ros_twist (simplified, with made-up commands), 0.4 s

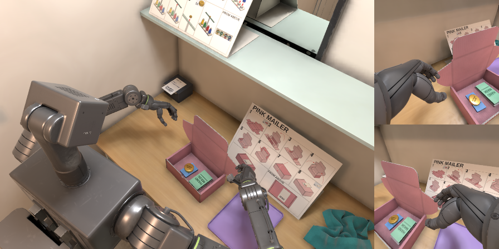R 483 -228 1069, 10 62 -78, 99 -9 5, 44, tips 13 10 105, 18 67 106, 3 67 105, -11 67 102, -23 70 92. L 559 127 1063, -11 -52 -85, -95 32 -7, 36, tips 12 -15 105, 18 -63 105, 3 -64 105, -10 -64 102, -23 -66 91. Base. Camera -95 -419 2052, 53 37 -77, 57 -82 0

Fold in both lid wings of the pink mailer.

right_twist: {linear: {x: 0.086, y: 0.031, z: -0.048}, angular: {x: 0.13, y: 0.06, z: -0.08}}
right_gripper: {position: 0.037}
right_thumb: {thumb_x: 0.000, thumb_y: 0.003, thumb_z: 0.000}
right_index: {index_x: 0.000, index_y: -0.006, index_z: 0.000}
right_middle: {middle_x: 0.000, middle_y: 0.000, middle_z: 0.000}
right_ring: {ring_x: 0.000, ring_y: 0.000, ring_z: 0.000}
right_little: {little_x: -0.002, little_y: -0.010, little_z: 0.001}
left_twist: {linear: {x: 0.085, y: -0.074, z: -0.042}, angular: {x: -0.26, y: 0.22, z: -0.04}}
left_gripper: {position: 0.035}
left_thumb: {thumb_x: 0.000, thumb_y: 0.000, thumb_z: 0.000}
left_index: {index_x: 0.000, index_y: 0.000, index_z: 0.000}
left_middle: {middle_x: 0.000, middle_y: 0.000, middle_z: 0.000}
left_ring: {ring_x: 0.000, ring_y: 0.000, ring_z: 0.000}
left_little: {little_x: 0.000, little_y: 0.000, little_z: 0.000}
cmd_vel: {linear: {x: 0.000, y: 0.000}, angular: {z: 0.000}}
